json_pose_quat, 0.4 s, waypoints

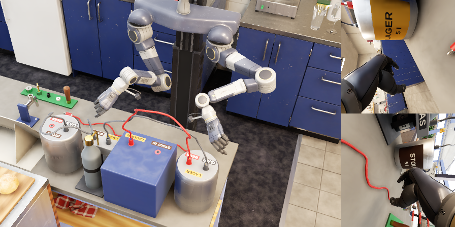R 457 -268 97, 0 -60 -80, 100 1 -1, 34, tips 15 13 125, 15 80 126, 6 43 74, -10 40 66, -21 39 59. L 467 379 109, -10 71 -70, -99 -15 0, 34, tips 15 -13 124, 15 -81 125, 6 -44 74, -10 -40 66, -21 -39 60. Base. Camera 1795 556 1488, -70 -24 -67, -35 94 3
{"right": {"position": [0.457, -0.268, 0.097], "rotation": [0.222, 0.666, 0.674, -0.228], "gripper": 0.034, "thumb": [0.015, 0.013, 0.125], "index": [0.015, 0.080, 0.126], "middle": [0.006, 0.043, 0.074], "ring": [-0.010, 0.040, 0.066], "little": [-0.021, 0.039, 0.059]}, "left": {"position": [0.467, 0.379, 0.109], "rotation": [0.256, -0.699, 0.599, 0.295], "gripper": 0.034, "thumb": [0.015, -0.013, 0.124], "index": [0.015, -0.081, 0.125], "middle": [0.006, -0.044, 0.074], "ring": [-0.010, -0.040, 0.066], "little": [-0.021, -0.039, 0.060]}, "base": [0.000, 0.000, 0.000]}

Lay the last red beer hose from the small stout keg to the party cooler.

{"right": {"position": [0.457, -0.431, 0.078], "rotation": [0.268, 0.665, 0.638, -0.281], "gripper": 0.035, "thumb": [0.015, 0.013, 0.124], "ring": [-0.010, 0.040, 0.065]}, "left": {"position": [0.465, 0.262, 0.070], "rotation": [0.250, -0.706, 0.591, 0.299], "gripper": 0.033, "ring": [-0.010, -0.040, 0.065], "little": [-0.021, -0.040, 0.059]}}
